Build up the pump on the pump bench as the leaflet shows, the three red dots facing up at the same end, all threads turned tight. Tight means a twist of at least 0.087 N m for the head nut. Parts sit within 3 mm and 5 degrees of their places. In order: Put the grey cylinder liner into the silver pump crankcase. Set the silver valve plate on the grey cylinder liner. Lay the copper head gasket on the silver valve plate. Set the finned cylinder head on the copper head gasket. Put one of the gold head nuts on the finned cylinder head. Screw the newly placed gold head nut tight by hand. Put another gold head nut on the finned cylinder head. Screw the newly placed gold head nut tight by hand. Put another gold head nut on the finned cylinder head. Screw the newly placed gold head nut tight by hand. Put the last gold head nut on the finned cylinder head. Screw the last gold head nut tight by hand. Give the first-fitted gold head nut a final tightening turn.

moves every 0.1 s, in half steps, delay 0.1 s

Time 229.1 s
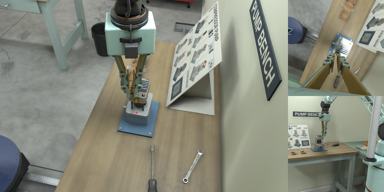C548 R491632378500600500600500509010e397476384

R500506500
R500504500
hold
hold
R498502499500528500500
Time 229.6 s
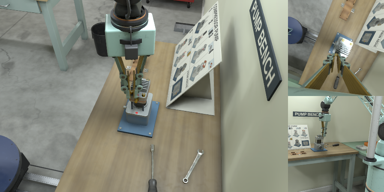C548 R491633378500600500600500509010e397477384

R494502500500556500500
R494502500500564500500
R494502502501564502500
R494502502501566502500
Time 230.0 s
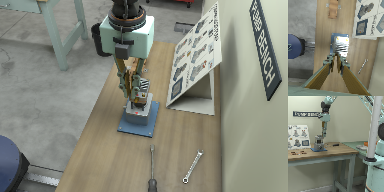C548 R490633378501600500595499470010e396476384

R495502504500566500500
R495502504500564500500
R495502504501558502505
R497502503501536502500
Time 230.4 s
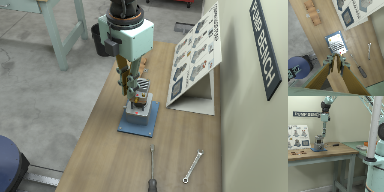C548 R489633379501600500569499428010e396475384

hold
hold
R502498499500494500500
R503498497500466500500
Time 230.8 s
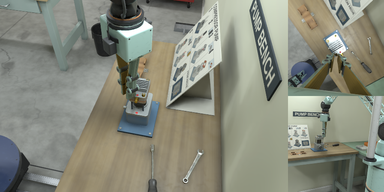C548 R489633379500600500562500421015e396475385

R505498496500436500500
R505500496500424500500
R505502496500422500500
R507504496500422500500
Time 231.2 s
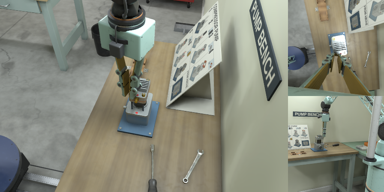C548 R490633378500600500591500458015e396476384

R508504498500424500500
R506502500500424500500
R506502500500434500494
R502502499500490500500
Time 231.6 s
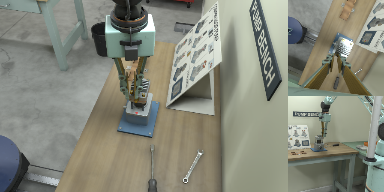C548 R491633378500600500599500516015e397477384

R496502499500550500500
R492500500500574500500
R492498502500576500497
R492498502501578502500
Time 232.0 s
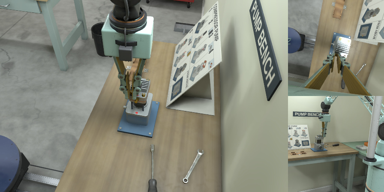C548 R490634378501600500598499482010e397477384

R493498504501578502500
R493498504501576502500
R495498505500566500505
R498498501500510500500
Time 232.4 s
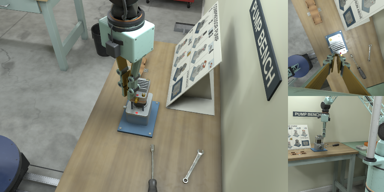C548 R489634379500600499571499430009e396476384

R503498497501450502500
R507500496501426502500
R507502496501422502500
R506500498500422500500
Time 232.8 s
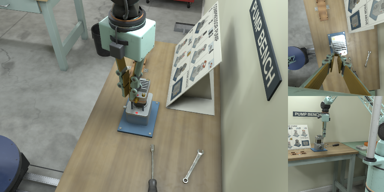C548 R490633378500600500591500458015e397476384

R508500498500422500500
R508500500500422500500
R506502500500434500494
R500502500500490500500
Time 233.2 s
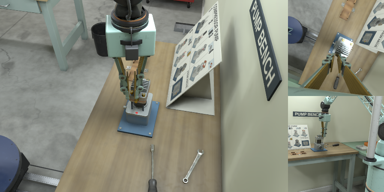C548 R491633378500600500599500516015e397477384

R496500499500548500500
R492500500500576500497
R492500500500580500500
R492500502500578500500
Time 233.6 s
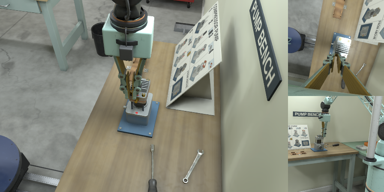C548 R490634378500600500598500481010e397477384

R492500502500576500500
R493498504500576500500
R495498504502566501505
R498498501502512501500
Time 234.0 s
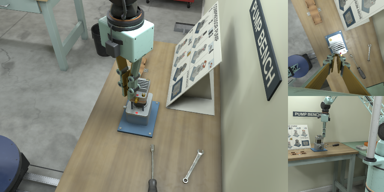C548 R489634379501600499571499430009e396475385

R503498497501452502500
R505500496501424502500
R507502496500420500500
R508500498500422500500
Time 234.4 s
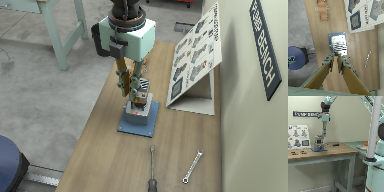C548 R490634378500600500591500458015e397476384

R508498500500422500500
R508502500500424500500
R506502498500434500494
R500500500500490500500
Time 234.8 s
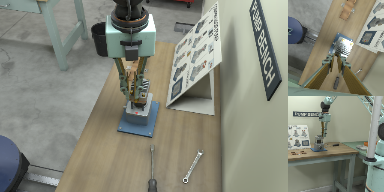C548 R491634378500600500599500516015e398477384

R494500500500548500500
R492500500500574500500
R492500500500580500497
R492500502500578500500
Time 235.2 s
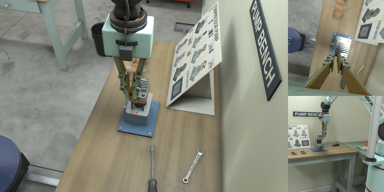C548 R490634378500600500598500482010e397477384

R493500504501576502500
R493500504501578502500
R495500504501572502500
R497500503501544502500
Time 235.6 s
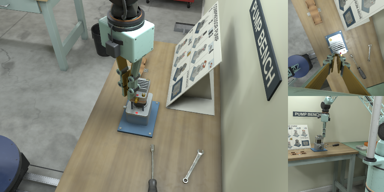C548 R489634379501600500571499429009e396476384

hold
hold
hold
R501500498500466500505
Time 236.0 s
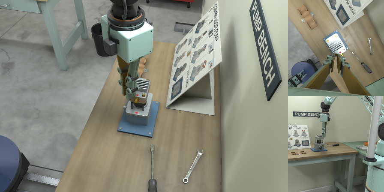C548 R489634379500600500561500421009e396476385

R503500495500434500500
R505500496500422500500
R507498496500422500500
R508500498500424500500
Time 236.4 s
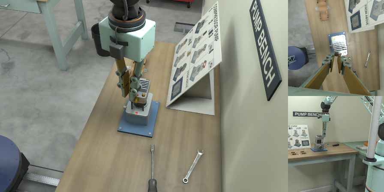C548 R490634378500600500591500459015e397476384

R508500498500424500500
R508500500500422500500
R506500500500434500494
R500502500500490500500
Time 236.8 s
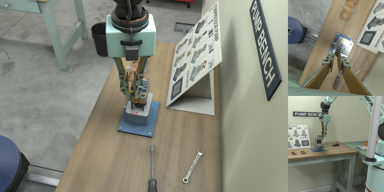C548 R491633378500600500599500516015e398477384

R496500499499548498500
R494498500499574498500
R492498502500580500497
R492498502501580502500
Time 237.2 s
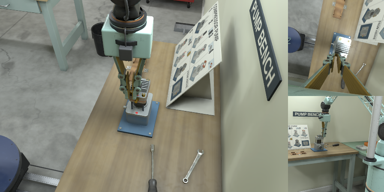C548 R490634378501600500598499482010e397477384

R493498504501576502500
R493498504500576500500
R495498504502566499505
R498498501502510501500
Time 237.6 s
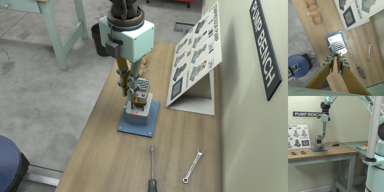C548 R489634379501600499571499430009e396476385

R503498497501452502500
R507500496501426502500
R507500496501420502500
R508502498500422500500
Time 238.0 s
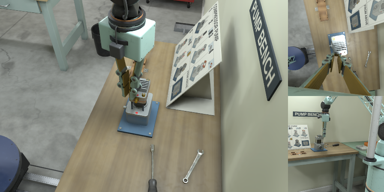C548 R490633378500600500591500458015e397476384

R506500500500424500500
R506500500500422500500
R506500500500434500494
R502502499500490500500
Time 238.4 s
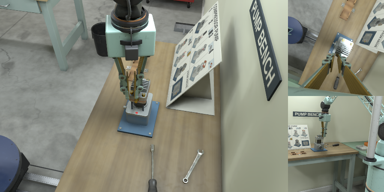C548 R491633378500600500599500516015e397477384

R496502499500548500500
R492500500500574500500
R492500500500580500497
R492500502500578500500
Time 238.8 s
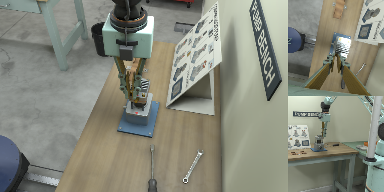C548 R490634378500600500598500482010e397477384

R492500502500576500500
R493500504501578502500
R495500504501566502505
R498500501501510502500
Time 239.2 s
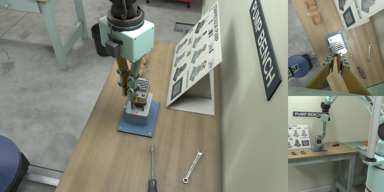C548 R489634379500600500571499430009e396476385

R503500497501452502500
R507500496501426502500
R505500496500420500500
R505500496500420500500
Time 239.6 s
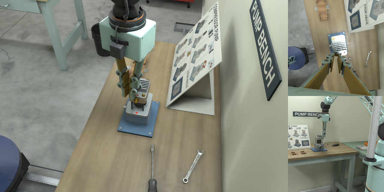C548 R490634378500600500591500458015e397476384

R508500498500422500500
R508500500500424500500
R506500500500434500494
R502500499500490500500
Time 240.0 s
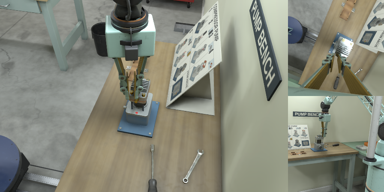C548 R491633378500600500599500516015e397477384

R496502501500550500500
R492500500500576500500
R492500502500578500497
R492500502500576500500
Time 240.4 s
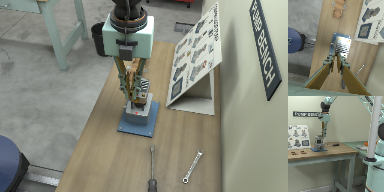C548 R490634378500600500598500481010e397477384

R493500504500576500500
R493500504500576500500
R495500504502566501505
R498500501502510501500
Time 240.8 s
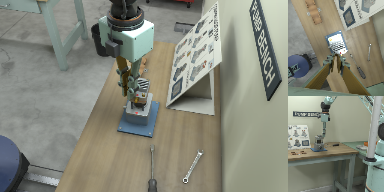C548 R489634379501600499571499430009e396475385

R503498497501450502500
R507498496500426500500
R507500496500422500500
R506502498500422500500
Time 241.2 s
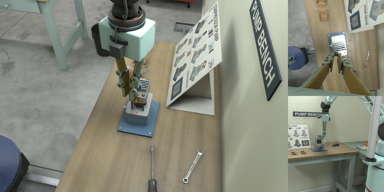C548 R490633378500600500591500458015e396476384

R508500500500422500500
R508500500500422500500
R506500500500428500500
R504502501500458500500
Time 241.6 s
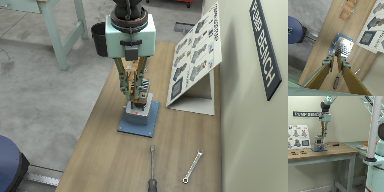C548 R491633378500600500599500517015e397477384

R500500500500486500500
hold
hold
R498500499500536500494
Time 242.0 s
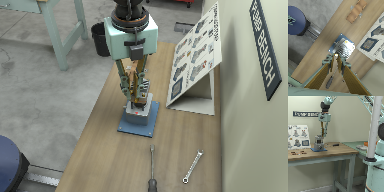C548 R491633378500600500596500529015e398477384

R496500499500568500500
R494500500500578500500
R492500500500578500497
R492500502500576500500
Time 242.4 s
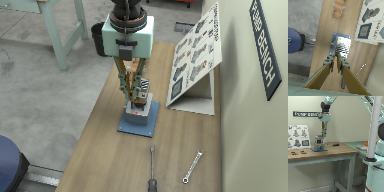C548 R490633378501600500598499481010e397477384

R492500502501576502500
R493500504501578502500
R495500504501566502505
R498500501501510502500
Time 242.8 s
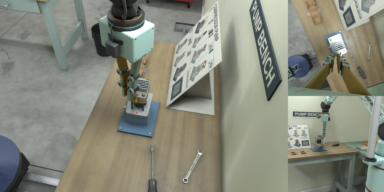C548 R489634379500600500571499430009e396476385

R503500497501450502500
R505500496500424500500
R505500496500422500500
R505500496500422500500
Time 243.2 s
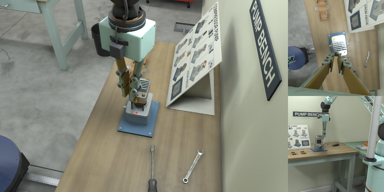C548 R490634378500600500591500458015e397476384

R508500498500422500500
R508500500500422500500
R506500500500434500494
R502500499500490500500
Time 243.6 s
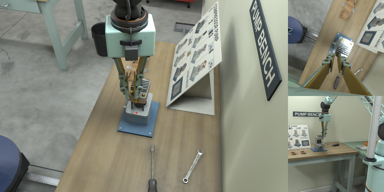C548 R491633378500600500599500516015e397477384

R496500501500550500500
R492500500500576500500
R492500502500578500497
R492500502500578500500
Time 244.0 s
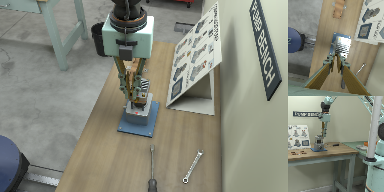C548 R490633378501600500598499481010e397477384

R493500504501578502500
R493500504501576502500
R495500504502566501505
R498500501502510499500
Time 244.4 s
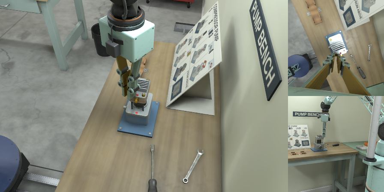C548 R489634379500600499571499430009e396476385

R503500497501450502500
R507500496501426502500
R507500496500422500500
R506500498500422500500
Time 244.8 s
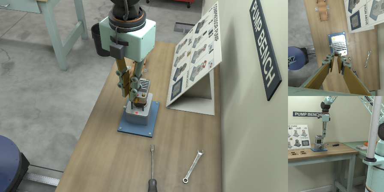C548 R490634378500600500591500458015e397476384

R508500500500422500500
R508502500500422500500
R506500498500434500494
R500500500500490500500
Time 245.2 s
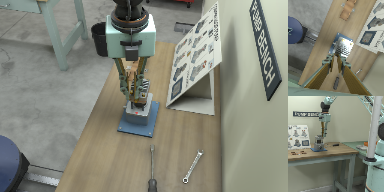C548 R491634378500600500599500516015e398477384

R496500499500550500500
R492500500500574500500
R492498500500578500497
R492498502500578500500
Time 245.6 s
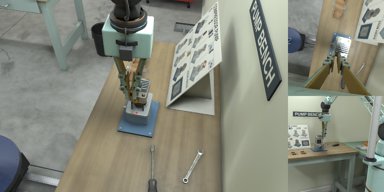C548 R490634378500600500598500482010e397477384

R493498504500578500500
R493498504501578502500
R495498504501566502505
R498498501501510502500
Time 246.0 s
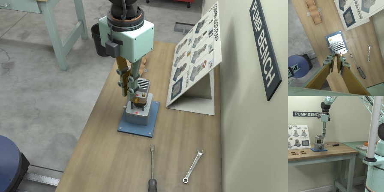C548 R489634379501600499571499430009e396475385

R503498497501452502500
R507500496502426501500
R507502496501420502500
R505500496500422500500
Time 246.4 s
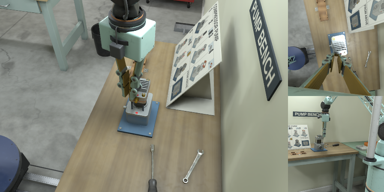C548 R490633378500600500591500458015e397476384

R506500500500422500500
R508500500500422500500
R508502500500434500494
R500502500500490500500
